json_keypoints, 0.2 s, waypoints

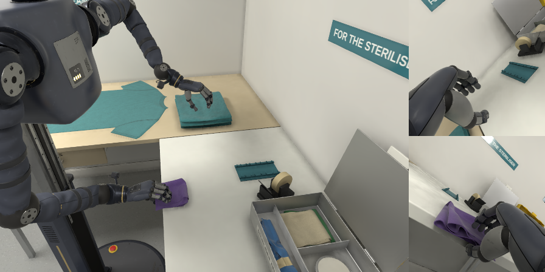R 291 36 856, 69 14 -72, 70 14 70, 33, tips 15 21 125, 21 68 125, 4 69 125, -13 69 122, -28 70 109. L 412 374 1065, 37 -6 -93, -91 15 -38, 45, tips 15 -17 124, 21 -77 126, 3 -77 125, -12 -77 121, -28 -80 109. Base. Camera 496 -663 1611, -6 83 -56, 100 6 -1
{"right": {"points": [209.3, 20.0, 941.6, 273.0, 32.8, 837.3, 309.9, 40.0, 874.1], "thumb": [14.6, 20.9, 124.9], "index": [21.2, 67.9, 125.3], "middle": [3.9, 69.2, 124.9], "ring": [-12.7, 68.7, 122.0], "little": [-27.9, 69.9, 109.1]}, "left": {"points": [366.9, 381.3, 1175.7, 381.8, 378.4, 1052.2, 441.5, 368.7, 1077.0], "thumb": [15.3, -16.8, 124.0], "index": [21.2, -77.0, 125.5], "middle": [3.5, -77.4, 125.1], "ring": [-12.4, -77.4, 121.5], "little": [-27.9, -79.7, 109.5]}, "base": [0.0, 0.0, 0.000]}

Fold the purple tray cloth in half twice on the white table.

{"right": {"points": [210.1, 20.2, 946.0, 275.8, 33.5, 843.9, 307.8, 39.7, 875.3], "thumb": [15.6, 30.0, 122.9], "index": [21.3, 66.7, 124.3], "middle": [3.9, 69.0, 124.9], "ring": [-12.7, 65.2, 121.5], "little": [-27.9, 67.4, 109.1]}, "left": {"points": [367.3, 380.6, 1175.6, 382.2, 377.7, 1052.2, 441.8, 368.0, 1076.9], "thumb": [15.3, -17.4, 124.0], "index": [21.3, -77.1, 125.5], "middle": [3.5, -77.2, 125.1], "ring": [-12.4, -77.2, 121.5], "little": [-27.9, -79.9, 109.5]}, "base": [0.1, 0.0, 0.000]}
